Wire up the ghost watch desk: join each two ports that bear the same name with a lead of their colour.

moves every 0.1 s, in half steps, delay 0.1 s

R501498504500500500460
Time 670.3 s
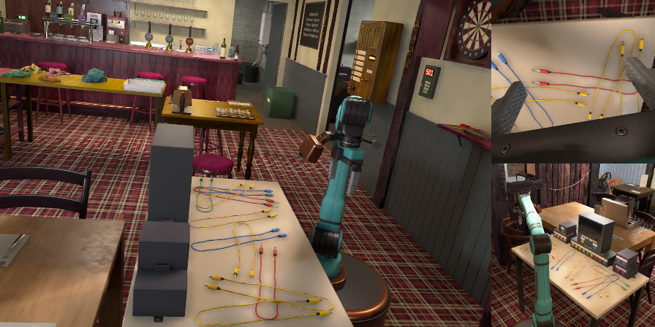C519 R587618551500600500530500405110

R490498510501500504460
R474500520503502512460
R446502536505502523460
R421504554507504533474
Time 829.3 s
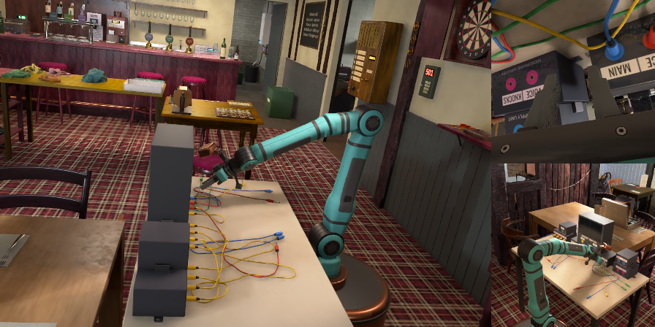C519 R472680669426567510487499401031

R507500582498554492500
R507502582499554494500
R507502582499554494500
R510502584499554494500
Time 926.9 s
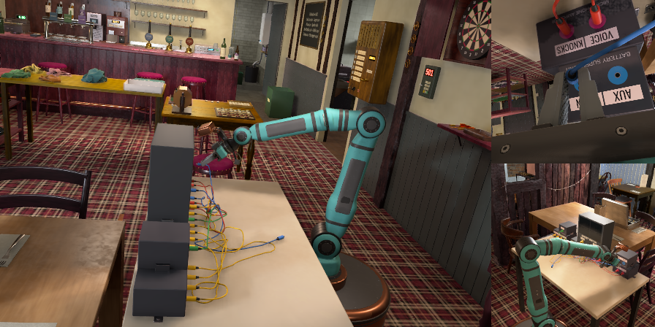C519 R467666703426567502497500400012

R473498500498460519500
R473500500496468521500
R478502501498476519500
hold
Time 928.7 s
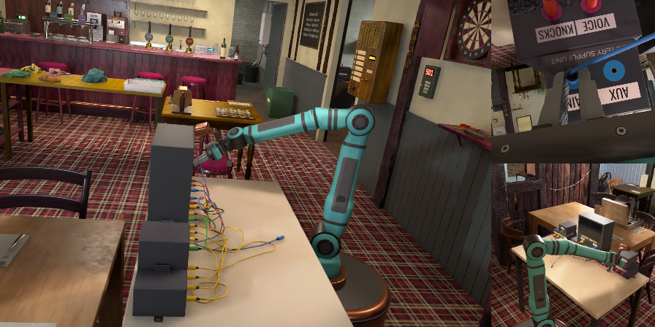C519 R458667703419556481523500403012

hold
R483496496
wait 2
R496496499498500502500
R506496501500500500500
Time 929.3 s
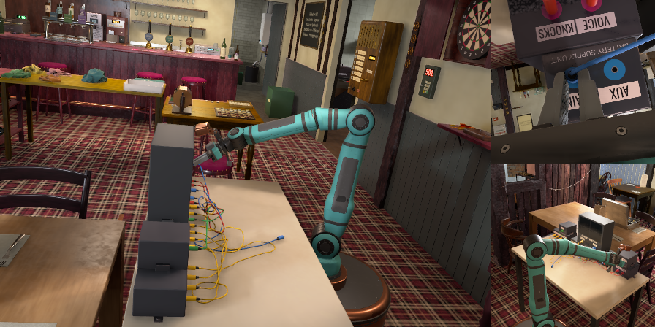C519 R458667703419555481523500403012

R509496502
hold
hold
hold
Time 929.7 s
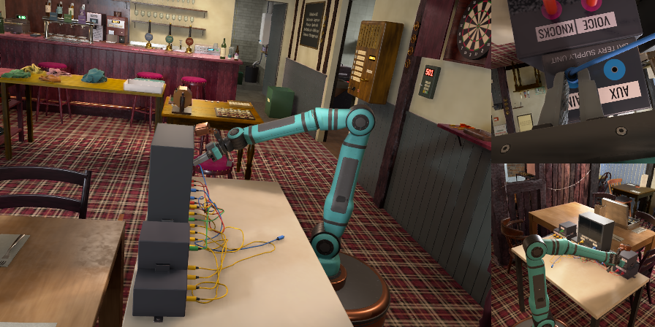C519 R458667703419555481522500403012

hold
R504496501500500500528
hold
hold
R504496499
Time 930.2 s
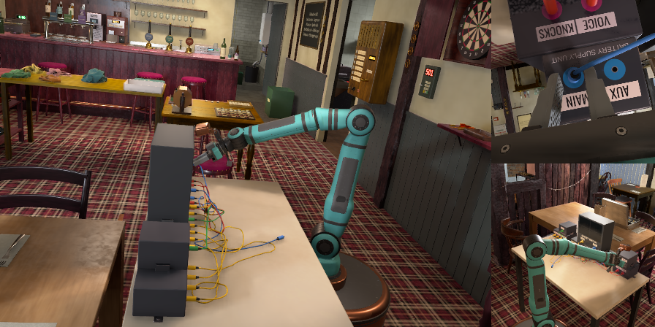C519 R458667703419555481522500403036

R518482496502496498500
R536466494503492493500
R557454482503482487500
R569452469506472480500
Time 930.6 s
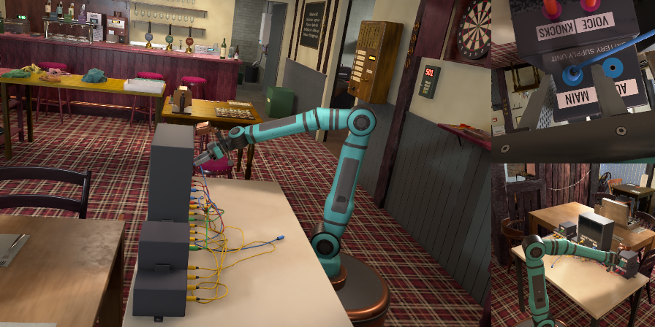C519 R460665703420556480524500403040

R572466454508460478500
R572480446508454480500
R567494439507448484500
R563504433506444491500
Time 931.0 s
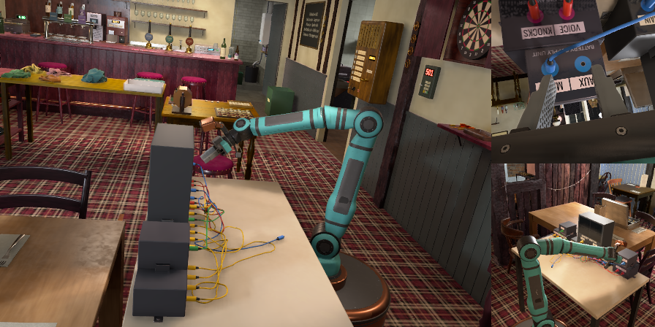C519 R469659697430564470540500408040

R559512430503442493500
R559514430501442496500
R559516430502442498500
R559516430502442498500
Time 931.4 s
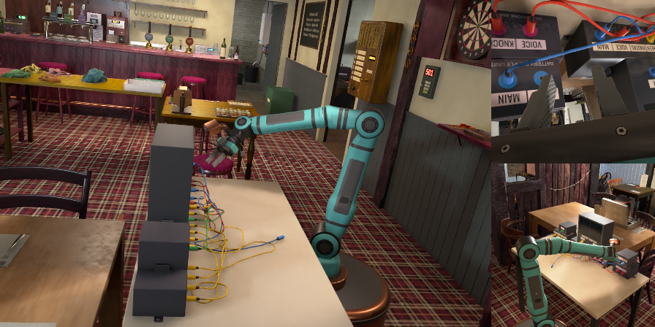C519 R478661687444568454564500423040

R558516428502442498500
R558516428502442498500
R558516428502442498500
R558516428502442498500
